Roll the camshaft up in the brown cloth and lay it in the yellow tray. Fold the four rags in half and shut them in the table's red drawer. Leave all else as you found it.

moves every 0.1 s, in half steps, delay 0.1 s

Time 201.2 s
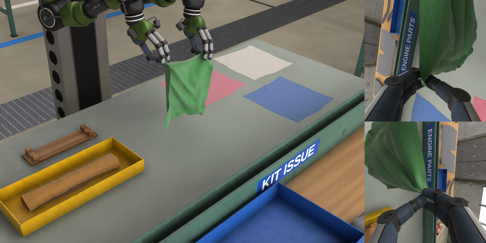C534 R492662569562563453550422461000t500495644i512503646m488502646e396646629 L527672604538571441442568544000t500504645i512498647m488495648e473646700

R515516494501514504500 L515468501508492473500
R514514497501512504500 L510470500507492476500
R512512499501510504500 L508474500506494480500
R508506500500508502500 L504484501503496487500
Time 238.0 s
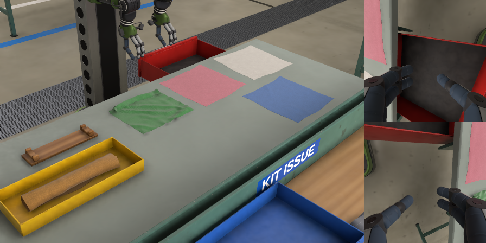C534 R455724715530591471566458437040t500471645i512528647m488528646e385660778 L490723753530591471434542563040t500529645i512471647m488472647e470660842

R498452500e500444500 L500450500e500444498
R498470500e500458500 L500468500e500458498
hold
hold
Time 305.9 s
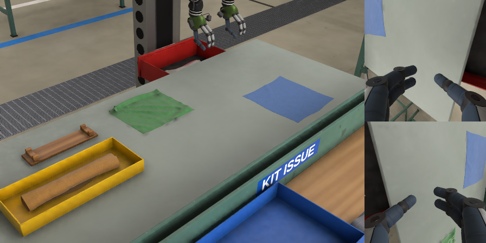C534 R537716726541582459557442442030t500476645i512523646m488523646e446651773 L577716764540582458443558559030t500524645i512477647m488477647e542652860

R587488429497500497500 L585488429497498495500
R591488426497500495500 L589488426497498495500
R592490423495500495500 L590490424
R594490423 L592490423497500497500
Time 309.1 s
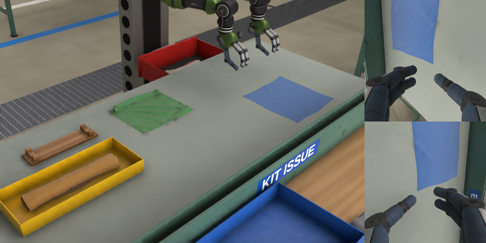C534 R567713671545577454554436446030t500476645i512523646m488523646e476650729 L605713710545576454446564554030t500524645i512477647m488477647e544651799

hold
R496498499
hold
hold
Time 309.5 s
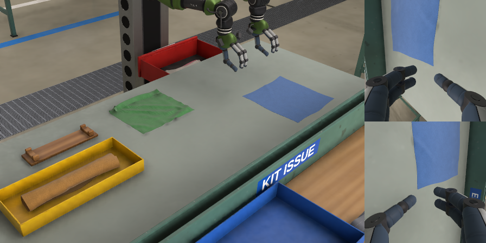C534 R565713669546577455554436446030t500476645i512523646m488523646e476650729 L604713707546577455446564554030t500524645i512477647m488477647e544651798

hold
hold
hold
hold
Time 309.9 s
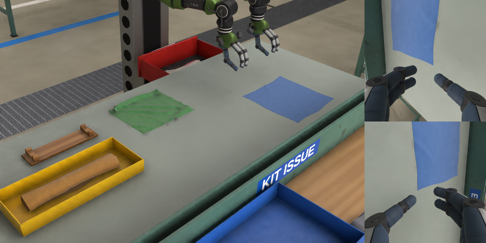C534 R566713670545577455554436446030t500476645i512523646m488523646e476650729 L605713708546576454446564554030t500524645i512477647m488477647e544651798

R498506500e502506500 L498506500e501506498
R499520502e502520500 L499520502e501520498
R499532502e502534500 L499534502e501534498
R499536502e502538500 L499536502e501538498
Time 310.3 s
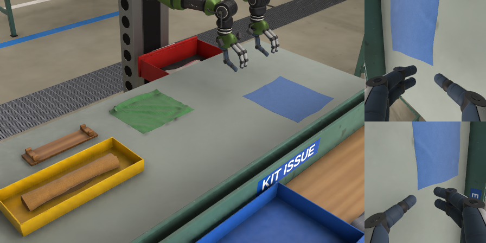C534 R566714669546577455554436446030t500476645i512523646m488523646e476651729 L604714708546576455446564554030t500524645i512477647m488477647e544652798

R498524500e502528500 L498524500e501528498
L498510500
R498502500
hold
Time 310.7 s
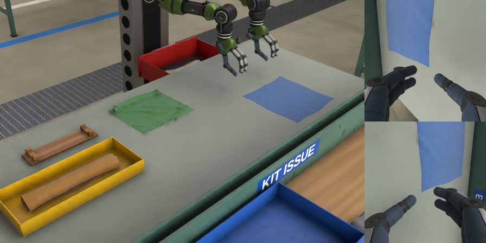C534 R566719669545577455554436446030t500476645i512523646m488523646e476656729 L604719708546577455446564554030t500524645i512477647m488477647e544657798

hold
hold
hold
R518504483 L516506480
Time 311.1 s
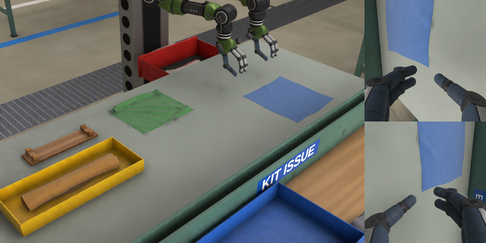C534 R566719669545577455554436446030t500476645i512523646m488523646e476656729 L604719708546576455446564554030t500524645i512477647m488477647e544657798

R535512467 L529512460
R548516455 L540516445
R550520452 L542520444
R547518457 L541520449
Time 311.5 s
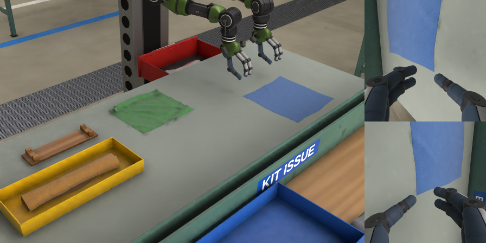C534 R571721664545577455554436446030t500476645i512523646m488523646e481654725 L609721702546576455446564554030t500524645i512477647m488477647e548655792

R542518461 L536520454
R535518468 L530518462
R528520472 L525520469
R523522478 L520522474
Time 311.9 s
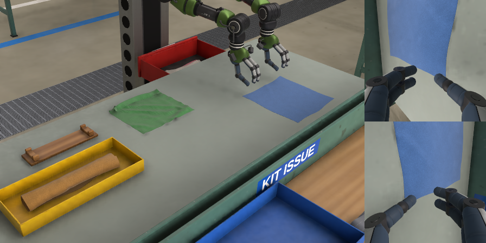C534 R578725657545577455554436446030t500476645i512523646m488523646e491649719 L615725694546576455446564554030t500524645i512477647m488477647e554649782

R520522481 L519522479
R518524483 L516522482
R515522484 L515522484
R511524487 L510524489
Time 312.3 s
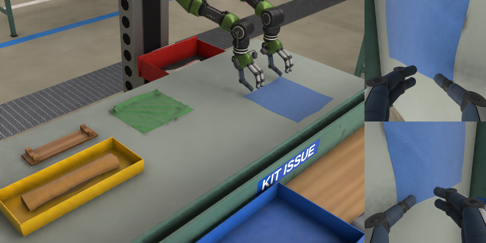C534 R582729654546577455554436446030t500476645i512523646m488523646e497644714 L618729690546577455446564554030t500524645i512477647m488477647e559644776

R506522492 L507522494
R501516498 L503516497
hold
hold
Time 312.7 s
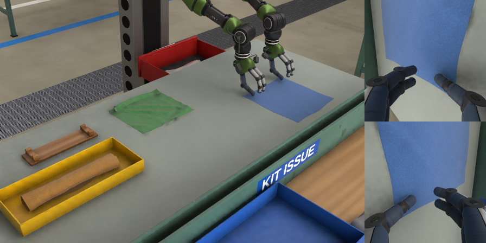C534 R584733652545577455554436446030t500476645i512523646m488523646e503639710 L620733688546576454446565554030t500524645i512477647m488477647e562640771

hold
L497496503
hold
hold
hold
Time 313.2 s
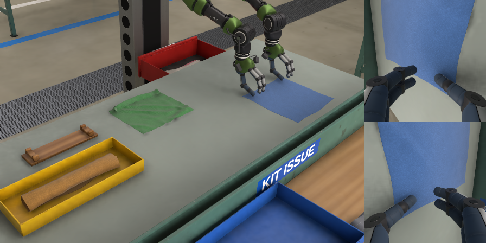C534 R584733652545577455554436446030t500476645i512523646m488523646e503638710 L620733688546576455446564554030t500524645i512477647m488477647e563639770

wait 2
R495494503 L497496505
L497494505
R495494503
L497496503
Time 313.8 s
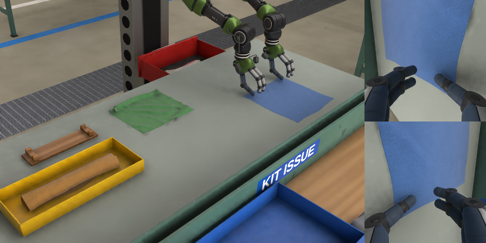C534 R583733652545577455554436446030t500476645i512523646m488523646e502639711 L620733688546576455446564554030t500524645i512477647m488477647e562640770

hold
hold
hold
R497500503 L499500502
R497502503 L499502502
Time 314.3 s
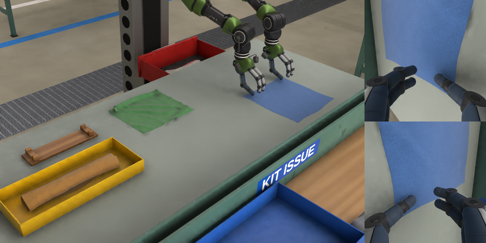C534 R583732652545577455554436446030t500476645i512523646m488523646e502639711 L620733689546577455446564554030t500524645i512477647m488477647e562640771

R497506503 L499504502
R499506502
R499504502 L497504503
R499504502 L499502502
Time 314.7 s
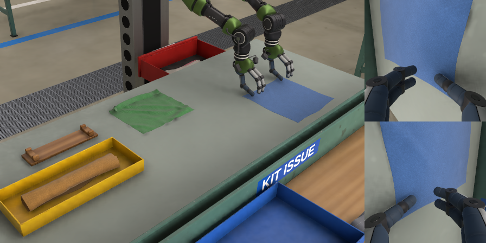C534 R583733652545577455554436446030t500476645i512523646m488523646e503639710 L620733689546577455446564554030t500524645i512477647m488477647e563640770

R497506503 L499504502
R496506501
Rt500497501 L499502502
Lt500503501
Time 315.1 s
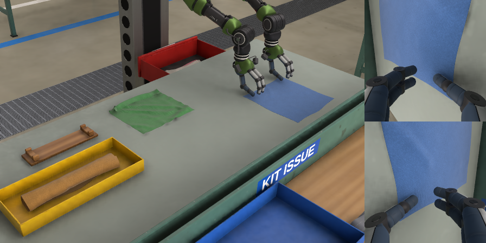C534 R583734653546577455554436446026t500479644i512523646m488523646e504638710 L620734689546576454446564554028t500522645i512477647m488477647e563639769

Rt500495502
Rt500494502
Rt500493502 Lt500504502
Rt500492502 Lt500505502
R495502505t500492502 L495500505
R492504508t500491502 L492502508
R485504514t500491502 L487502514t500506502
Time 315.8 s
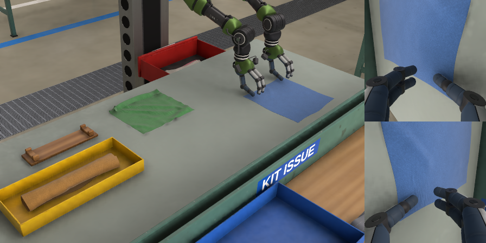C534 R583734652546577455554436446027t500479645i512523646m488523646e504638709 L620734689546576454446565554028t500522645i512477647m488477647e563639769

R478504520t500490502 L480502519
R470504528 L472502528t500507501
R463504534t500489502 L466502535
R457504542 L461502541t500507501
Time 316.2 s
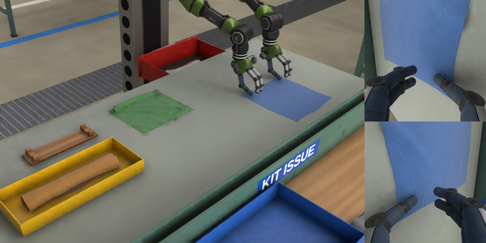C534 R582734654546576455554436446027t500478645i512523646m488523646e499642713 L618734690546576454446565554028t500522646i512477647m488477647e560643774

R452506545t500489502 L456504546t500507501
R449506550 L451504551
R445506553 L448504554t500507501
R442506558 L444504557
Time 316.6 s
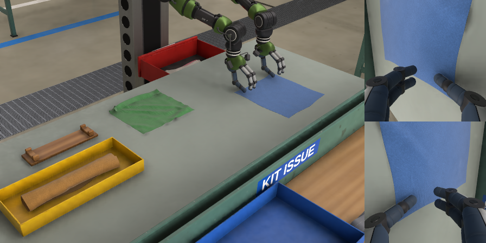C534 R574734661546576455554436446029t500477645i512523646m488523646e490650720 L611734697546576454446565554029t500523645i512477647m488477647e553650783

R440506558t500489503 L442504558
R438506559 L441504560
R438506559 L441504560t500507502
R438508559 L443504560
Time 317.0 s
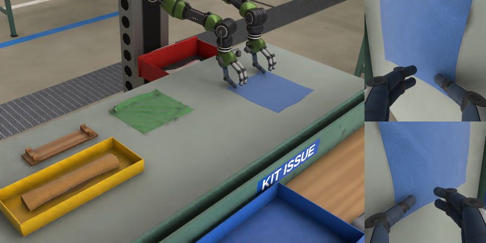C534 R566733670546576454554435446030t500476646i512523646m488523646e478655728 L602734706546576454446565554030t500524645i512477647m488477647e545656795

R439508561 L443504560
R439506561 L443504560
R438506559 L441504560
R440506558 L443504560
